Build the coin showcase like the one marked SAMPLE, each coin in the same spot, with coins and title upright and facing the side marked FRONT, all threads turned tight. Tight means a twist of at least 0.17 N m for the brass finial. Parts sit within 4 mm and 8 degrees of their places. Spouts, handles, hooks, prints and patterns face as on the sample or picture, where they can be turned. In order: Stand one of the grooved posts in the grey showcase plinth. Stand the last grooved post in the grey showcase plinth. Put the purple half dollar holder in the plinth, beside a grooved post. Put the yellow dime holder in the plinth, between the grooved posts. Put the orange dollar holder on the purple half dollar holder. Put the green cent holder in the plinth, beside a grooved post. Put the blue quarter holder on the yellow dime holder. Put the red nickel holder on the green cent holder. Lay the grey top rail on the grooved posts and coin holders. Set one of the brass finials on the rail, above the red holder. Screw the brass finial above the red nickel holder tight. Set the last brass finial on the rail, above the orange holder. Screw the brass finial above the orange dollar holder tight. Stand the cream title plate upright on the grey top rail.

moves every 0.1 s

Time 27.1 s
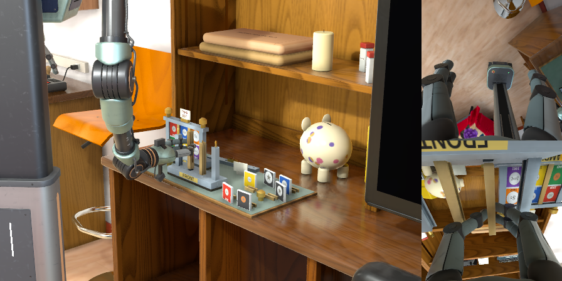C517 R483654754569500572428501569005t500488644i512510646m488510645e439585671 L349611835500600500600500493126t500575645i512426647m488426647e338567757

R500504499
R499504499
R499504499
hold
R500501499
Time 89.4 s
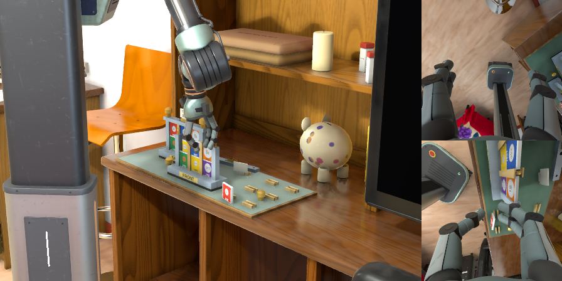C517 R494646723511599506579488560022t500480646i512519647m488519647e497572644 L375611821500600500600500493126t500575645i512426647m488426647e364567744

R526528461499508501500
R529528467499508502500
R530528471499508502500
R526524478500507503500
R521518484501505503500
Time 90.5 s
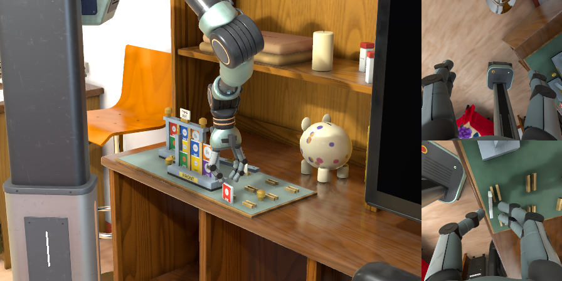C517 R511662707507600503588493547022t500480646i512519647m488519647e514557640 L375611822500600500600500493126t500575645i512426647m488426647e364567744

R498499500
hold
hold
hold
R499507499500501500500
R499514498t500504500i500495500m500495500
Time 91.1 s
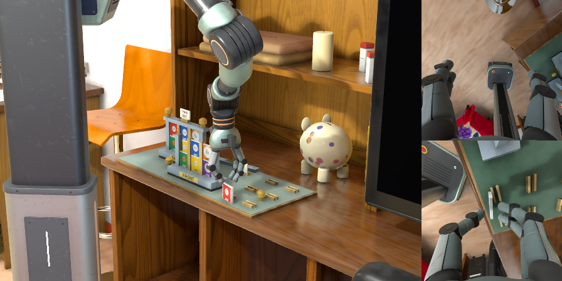C517 R511663707507600503588493547022t500480646i512519647m488519647e512559640 L375611822500600500600500493126t500575645i512426647m488426647e364567744

R498516498t500505500m500494500
R499514499t500505500i500494500
R499508499t500505500i500494500m500494500
Rt500505500i500494500m500494500
Rt500505500i500494500m500494500
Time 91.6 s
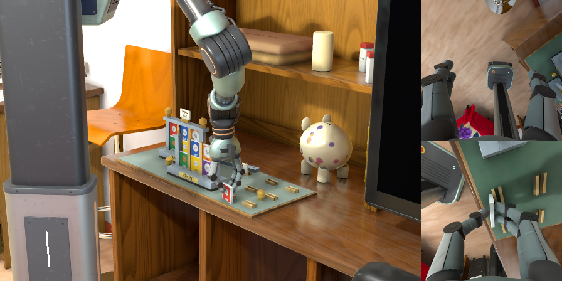C517 R511669707507600503588493546008t500487646i512511647m488511647e507563640 L375611822500600500600500493126t500575645i512426647m488426647e364567744

Rt500505500i500494500m500494500
Rt500501499i500498499m500498499
Rt500512494i500491495m500490495
Rt500523487i500482490m500482490
Rt500530481i500477487m500477487
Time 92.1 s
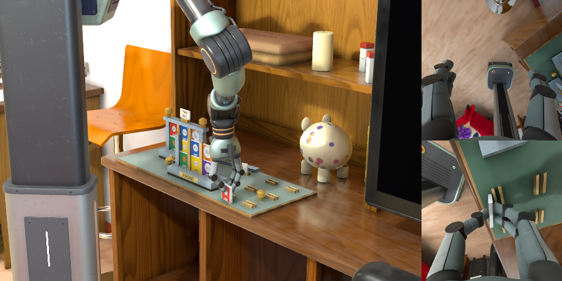C517 R511669706507600503588493546002t500489645i512508646m488508646e507563640 L375611822500600500600500493126t500575645i512426647m488426647e364567744

Rt500529482
hold
hold
R499495499
R499489499
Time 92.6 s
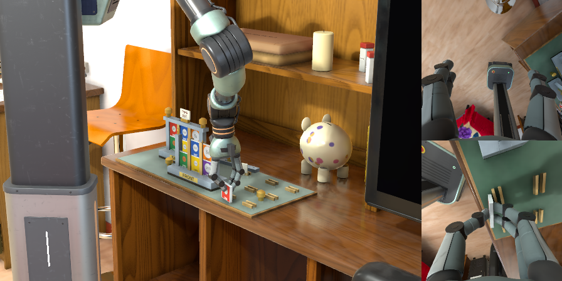C517 R511668707507600503588493546000t500490644i512508646m488508646e508563640 L375611822500600500600500493126t500575645i512426647m488426647e364567744

R500481499
R499475500
R494470507501498499500
R488467514501496499500
R483466523500494499500
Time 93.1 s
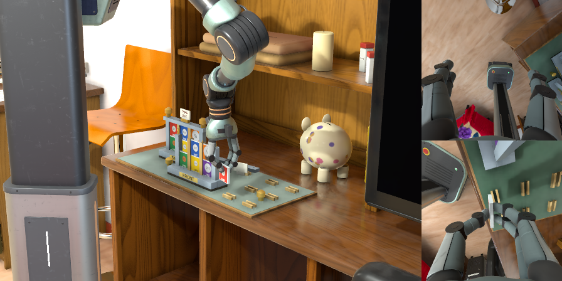C517 R508654711508600504586491550000t500490644i512508646m488508646e516555640 L375611822500600500600500493126t500575645i512426647m488426647e364567744

R480466528500493499500
R477467534500492499500
R474469538501491499500
R473473541501492500500
R472476544500493501500
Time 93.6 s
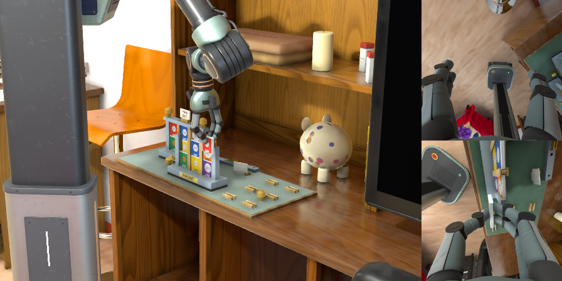C517 R496639730508600506578490561000t500490644i512508646m488508646e508567647 L375611822500600500600500493126t500575645i512426647m488426647e364567744

R473481547499494502500
R473485548499496502500
R474488548500497501500
R476491544
R479495537499499500500
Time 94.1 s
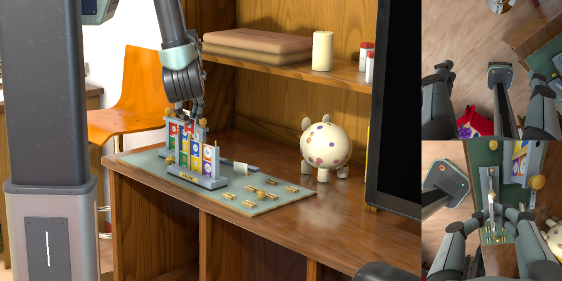C517 R483632754505600505575493566000t500490644i512508646m488508646e482586669 L375611822500600500600500493126t500575645i512426647m488426647e364567744

R483498529
R491504516
R497508505
R500507499
hold
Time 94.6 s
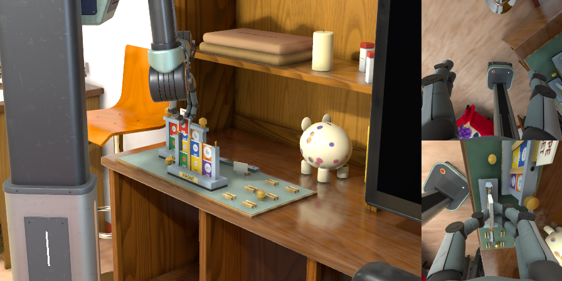C517 R479635760505600504575493566000t500490644i512508646m488508646e473589679 L375611822500600500600500493126t500575645i512426647m488426647e364567744

hold
hold
R500503499501499499500
R500506499501497498500
R500506499
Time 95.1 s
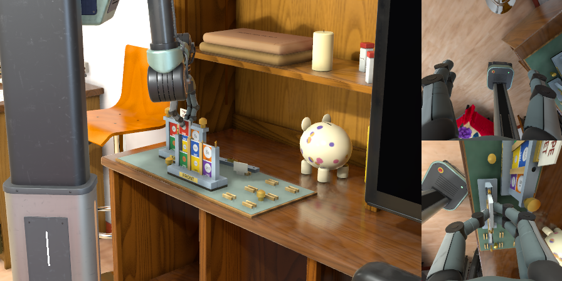C517 R480637760506600505573492568000t500490644i512508646m488508646e472589678 L375611822500600500600500493126t500575645i512426647m488426647e364567744

R500504499501499500500
R500503499
R500503498
R499502499
R500502499
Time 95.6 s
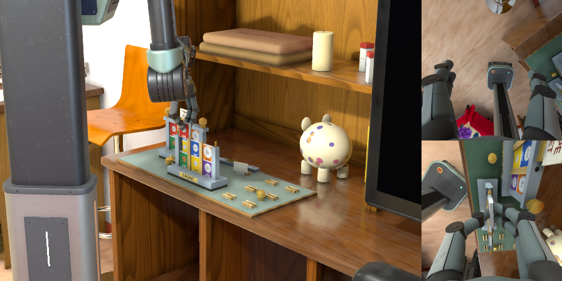C517 R480639760506600506573491568000t500490644i512508646m488508646e472589677 L375611822500600500600500493126t500575645i512426647m488426647e364567744

hold
R500500499t500527483m500477487
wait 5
R500499499
hold
hold
R500506499
R500513499
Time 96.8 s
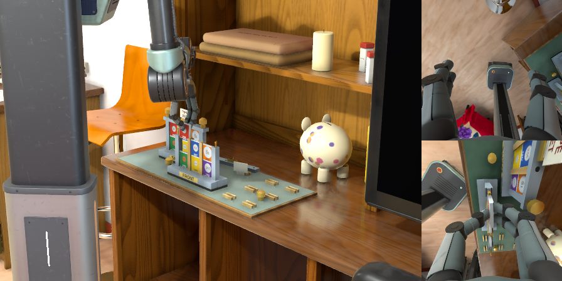C517 R480640760506600506573491568000t500490644i512508646m488507646e472589677 L375611822500600500600500493126t500575645i512426647m488426647e364567744

R499520498500501500500
R499523498500502500500t500521489i500482491m500482491
R500520499t500507497i500494498m500494498
R500513499t500499500i500501500m500501500
Rt500498500i500502500m500502500
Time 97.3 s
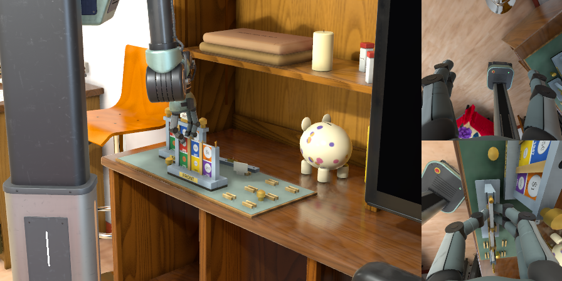C517 R480650760506600506574492567003t500489645i512509647m488508647e471589677 L375611822500600500600500493126t500575645i512426647m488426647e364567744

Rt500497500i500503500m500503500
Rt500497500i500504500m500504500
R500499499t500497500
Rt500499500i500504500m500504500
Rt500499500
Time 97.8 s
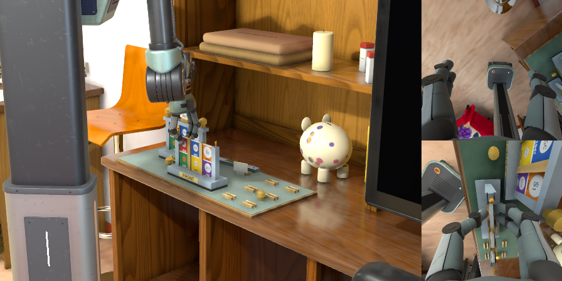C517 R480650760506600506574492567011t500485645i512513647m488513647e471589677 L375611822500600500600500493126t500575645i512426647m488426647e364567744

R499498499
R499493499t500499501
R499487499t500499501m500501500
R500478499
R502473498t500496500i500504500m500504500
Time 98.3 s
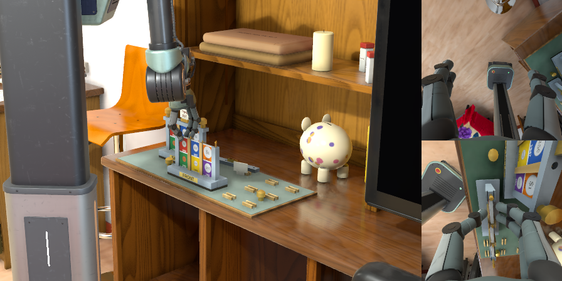C517 R480645760506600506574492567014t500484646i512515647m488515647e472589677 L375611822500600500600500493126t500575645i512426647m488426647e364567744

R512476495500501499500t500489500i500511500m500511500
R524484491t500489500i500511500
R534496494
R540507502499500500500
R541519514498499500500
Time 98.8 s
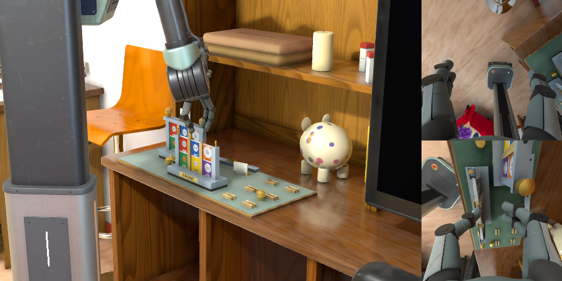C517 R492640758507600505574491566036t500473646i512526647m488526647e487586676 L375611822500600500600500493126t500575645i512426647m488426647e364567744

R540528523498497501500
R535533530499496501500
R530533532499496501500
R526533532500495501500
R523533531500495501500
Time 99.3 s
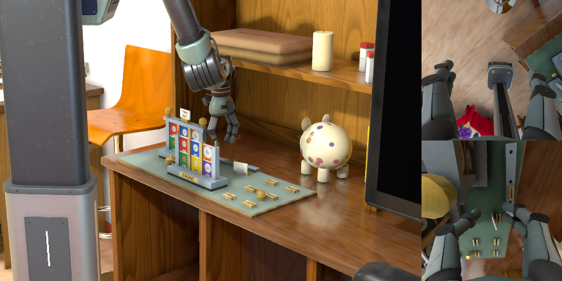C517 R510657773504600503570495571037t500472646i512527647m488526647e494583694 L375611822500600500600500493126t500575645i512426647m488426647e364567744

R519530528501496501500
R516525525501497501500
R509516514501498500500
R503506505
hold
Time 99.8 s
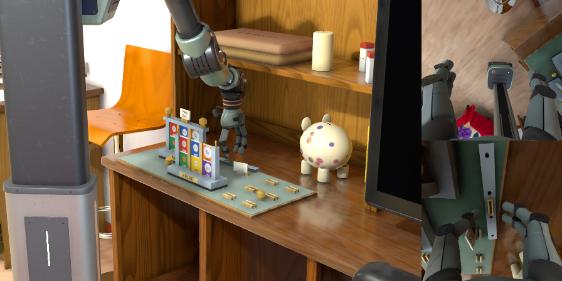C517 R517668784503600503567496574037t500472646i512527647m488526647e493579711 L375611822500600500600500493126t500575645i512426647m488426647e364567744

hold
hold
hold
R499508500
R499516500499500500500t500505500i500496500m500495500
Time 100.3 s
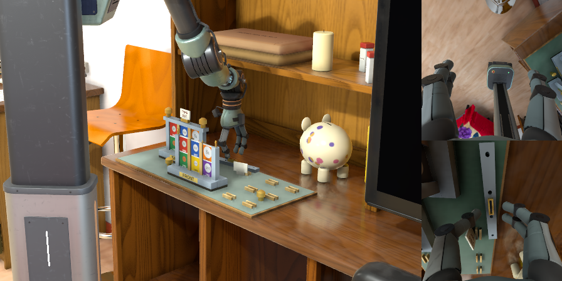C517 R517669784503600504567495574037t500472646i512527647m488526647e493579712 L375611822500600500600500493126t500575645i512426647m488426647e364567744

R498519499t500506500i500495500
R498515500i500495500m500495500
R499509499t500506500i500495500m500495500
Rt500506500i500495500m500495500
Ri500495500m500495500
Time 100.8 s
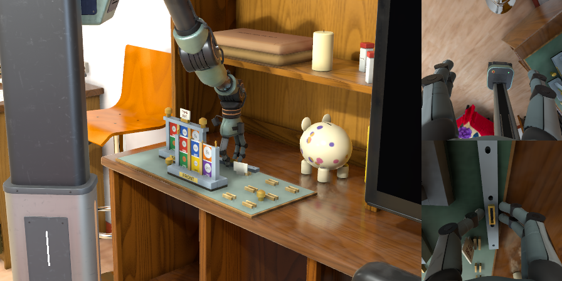C517 R517675784503600503567496574025t500478646i512521647m488520647e492576718 L375611822500600500600500493126t500575645i512426647m488426647e364567744

Rt500506500i500495500m500495500
Rt500502500i500495500m500499500
Rt500508497i500496498m500495498
Rt500521491i500487495m500486494
Rt500531484i500480491m500478490
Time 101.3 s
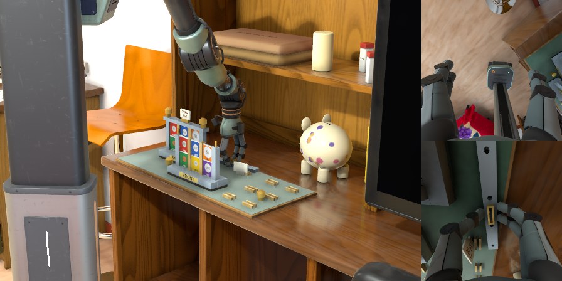C517 R517675784502600502567497574019t500480646i512516646m488516646e492576718 L375611822500600500600500493126t500575645i512426647m488426647e364567744

Rt500533482i500478490m500477489
Rt500531483
hold
R500496498t500530484i500477490
R500490498
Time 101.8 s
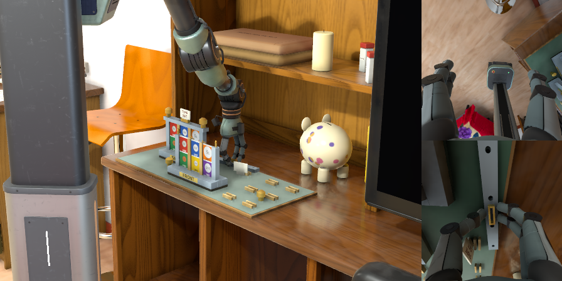C517 R517675784503600503567496574017t500482645i512516646m488516646e492576718 L375611822500600500600500493126t500575645i512426647m488426647e364567744

R500481499
R499472498
R497463495501501501500
R495455491502503501500
R493449488503504501500
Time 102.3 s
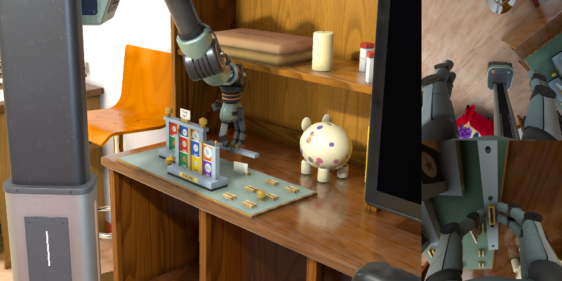C517 R516660783502600504568495573017t500482645i512516646m488516646e495580706 L375611822500600500600500493126t500575645i512426647m488426647e364567744

R490446484503504502500
R487447480503504502500
R483450476503505502500
R479457472501504501500
R475464469500503500500
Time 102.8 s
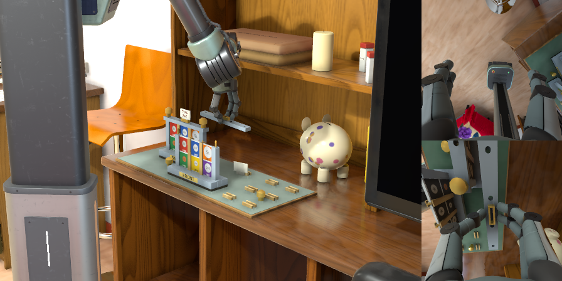C517 R509635772501600509573493568017t500482645i512516646m488516646e505579687 L375611822500600500600500493126t500575645i512426647m488426647e364567744

R471477467499503500500
R468489465498502500500
R468501465497501499500
R470508468496500499500
R474513472496500499500
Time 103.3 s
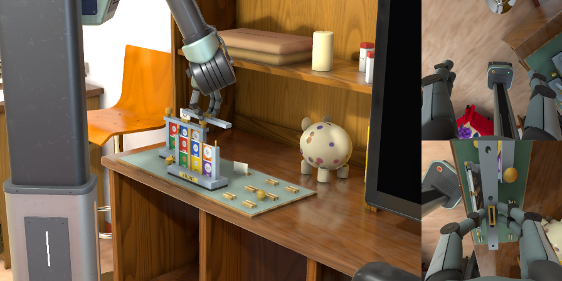C517 R496630757502600507575494566017t500482645i512516646m488516646e499581673 L375611822500600500600500493126t500575645i512426647m488426647e364567744

R479515478497500499500
R488515486
R495512494
R499507499
R500502500
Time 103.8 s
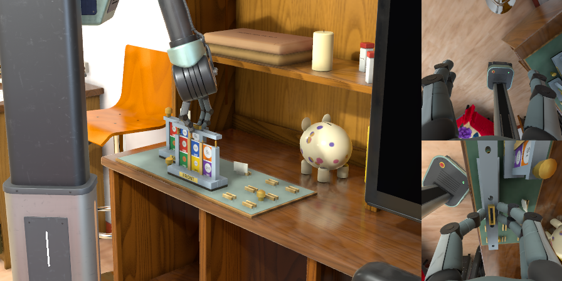C517 R489637749503600503575495566017t500483645i512516646m488516646e489584668 L375611822500600500600500493126t500575645i512426647m488426647e364567744

hold
hold
R499500499
R499502499501500501500
R500503499
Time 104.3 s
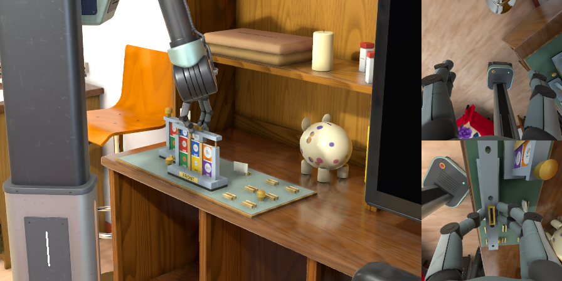C517 R489638750503600504575496566017t500483645i512516646m488516646e490584668 L375611822500600500600500493126t500575645i512426647m488426647e364567744

R500503499
R499503499
R499502499
R499501499t500529485i500476489m500476489
R499501499
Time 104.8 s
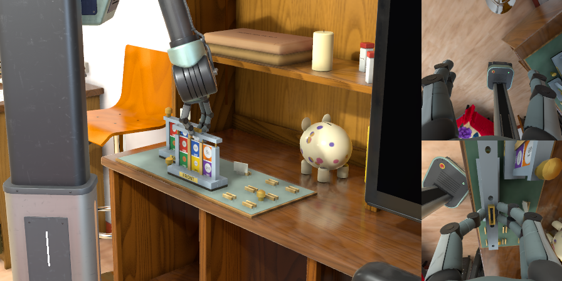C517 R489640750502600504575496566017t500482645i512516646m488516646e489584667 L375611822500600500600500493126t500575645i512426647m488426647e364567744

hold
hold
R500499499
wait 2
R499502498
R499505498
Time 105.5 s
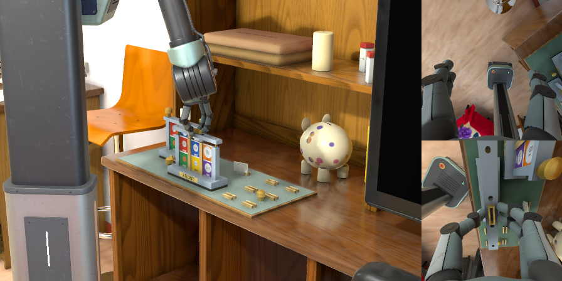C517 R489641749502600504575496566017t500482645i512516646m488516646e489584667 L375611822500600500600500493126t500575645i512426647m488426647e364567744

R499507499
R500506500t500523490i500482492m500482493
R500505499t500508497i500494498m500494498
R500504499t500499500i500501500m500501500
R499501499t500498500i500502500m500502500
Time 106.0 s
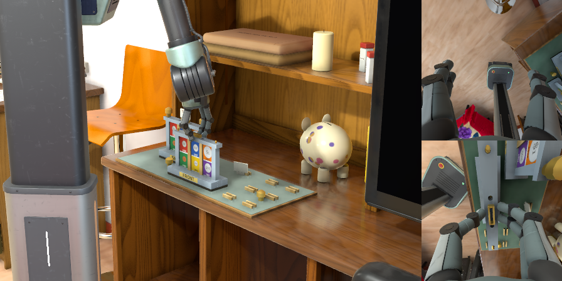C517 R489644749502600504575496566019t500481645i512517646m488517646e488584667 L375611822500600500600500493126t500575645i512426647m488426647e364567744

Rt500497500i500503500m500503500
Rt500497500i500504500m500504500
Rt500495500i500505500m500505500
Rt500497500
Rt500498500m500503500
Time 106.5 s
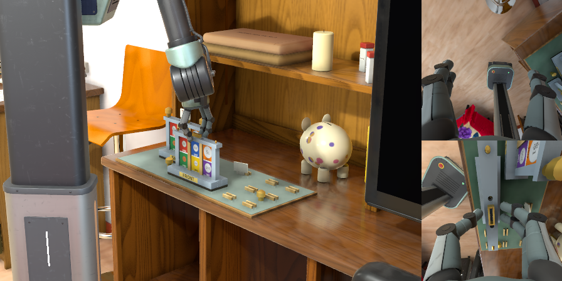C517 R489644750502600504575496566031t500475645i512523646m488523647e488584667 L375611822500600500600500493126t500575645i512426647m488426647e364567744

R500497499
R500493499
R499487499
R499480499
R500477499500496500500t500499500i500501500m500501500
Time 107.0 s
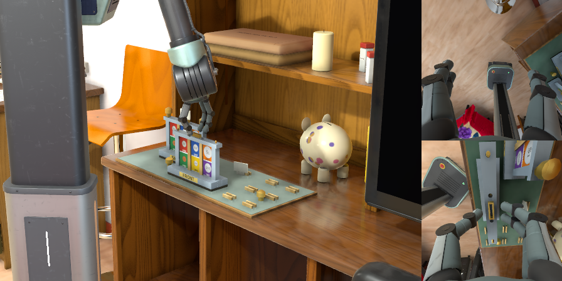C517 R489638750502600504575495566032t500475645i512524647m488524647e489584667 L375611822500600500600500493126t500575645i512426647m488426647e364567744

R500483499499477499500
R500492499499456498500t500499500i500501500
R499499499499445498500i500501500
R499500499498442498500
R499499499498440498500
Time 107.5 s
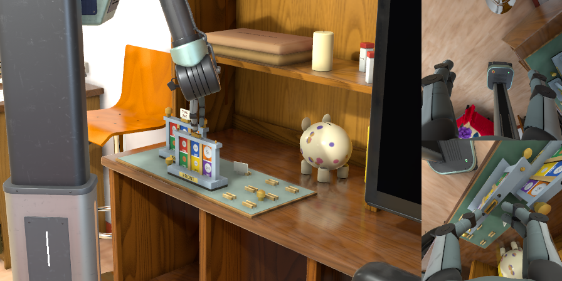C517 R489636750502600503502496600034t500474645i512525647m488525647e491583668 L375611822500600500600500493126t500575645i512426647m488426647e364567744

R499499501499444498500
R496499512500461499500
R492501526501478500500
R487504537501486501500
R483509542501486502500
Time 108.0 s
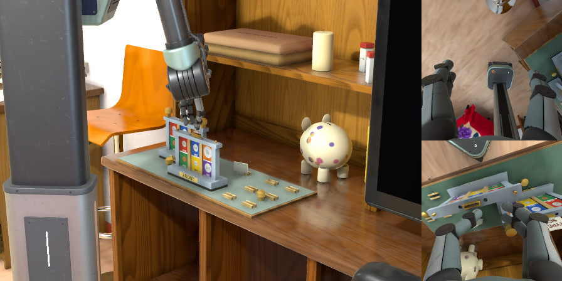C517 R486637759500600505452496588034t500474645i512525647m488525647e485587677 L375611822500600500600500493126t500575645i512426647m488426647e364567744

R479515543501484502500
R477523540500482501500
R476530531499481500500
R475536524499480499500
R476539516499480498500
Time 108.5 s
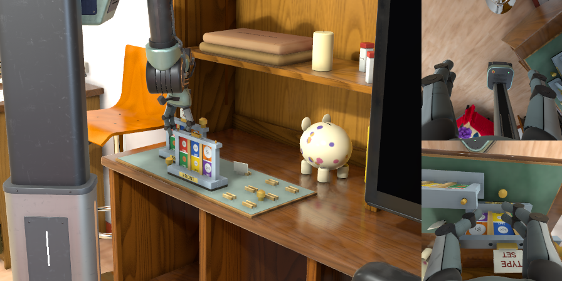C517 R473652779498600502425497566034t500474645i512525647m488525647e470588696 L375611822500600500600500493126t500575645i512426647m488426647e364567744

R478538511499481498500
R481534507499483498500
R485527504499486499500
R492514501500492499500
R497505499
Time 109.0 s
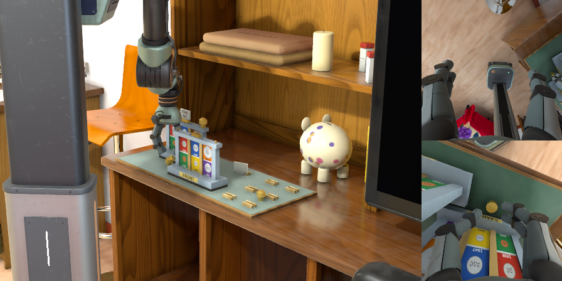C517 R466666782500600500411500546034t500474645i512525647m488525647e463586704 L375611822500600500600500493126t500575645i512426647m488426647e364567744

R500500499500500500500
R500499498
hold
R500500499
R500507500
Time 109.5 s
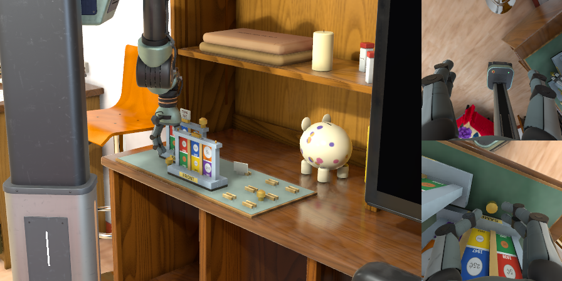C517 R466666781500600500411500546034t500474645i512525647m488525647e463586705 L375611822500600500600500493126t500575645i512426647m488426647e364567744

R501515500501501500500t500504500i500496500m500496500
R501518499t500505500i500495500m500495500
R500516499i500495500m500495500
R500509499500500500500t500505500i500495500m500495500
Rt500505500i500495500m500495500
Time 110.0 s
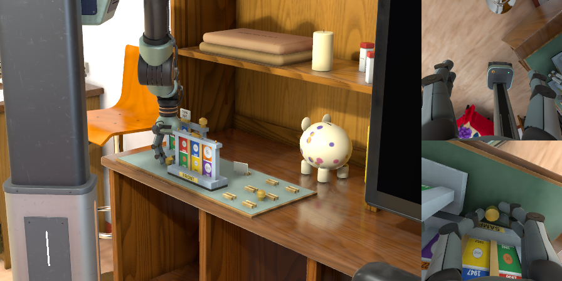C517 R466674782500600500412500547022t500480645i512519647m488519647e463585707 L375611822500600500600500493126t500575645i512426647m488426647e364567744

Rt500505500i500495500m500495500
Rt500500501i500495500m500495500
Rt500501500i500499500m500499500
Rt500513495i500492497m500491497
Rt500525488i500484493m500483493
Rt500531482i500477489m500476488
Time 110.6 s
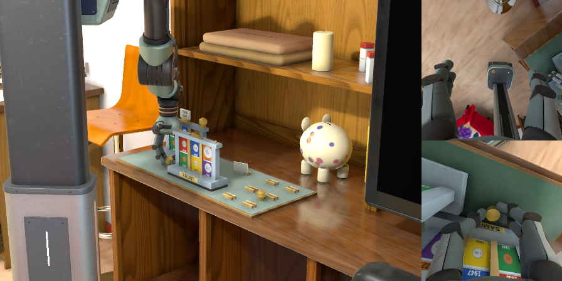C517 R466674782500600500412500547016t500484645i512516647m488516647e463585707 L375611822500600500600500493126t500575645i512426647m488426647e364567744

Rt500529483i500477489
Ri500476489m500474488
R500498499t500528485
R500494499
R500489499
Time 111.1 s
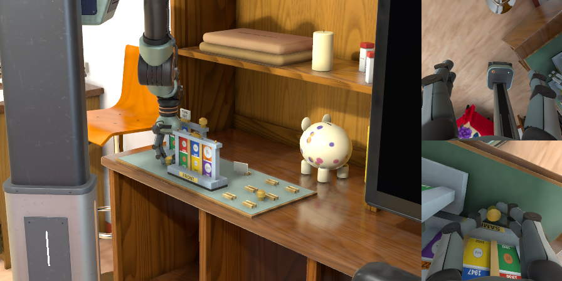C517 R466673781500600500412500547014t500485644i512516646m488516647e463585707 L375611822500600500600500493126t500575645i512426647m488426647e364567744

R499481499
R500474499500499500500
R501467497500496500500
R503461494500492500500
R504457490500488500500
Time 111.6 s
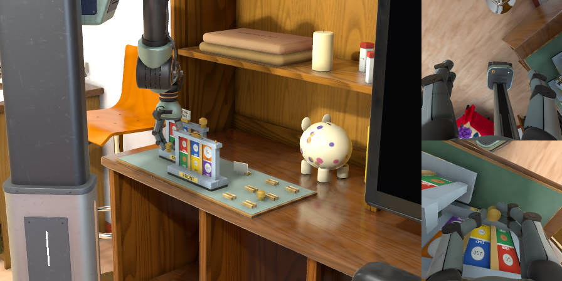C517 R467662781500600500410500544014t500485644i512516646m488516647e463587702 L375611822500600500600500493126t500575645i512426647m488426647e364567744

R506455487500485500500
R508456484500483500500
R510458481500482500500
R510463480499483500500
R510466479499484500500
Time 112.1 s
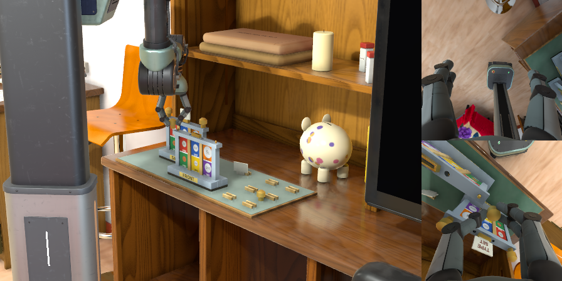C517 R471638773500600501401499514014t500485644i512516646m488516647e465588693 L375611822500600500600500493126t500575645i512426647m488426647e364567744

R510473480500487500500
R508479483500486500500
R505488489499471499500
R502495496499453499500
R500499499500443500500
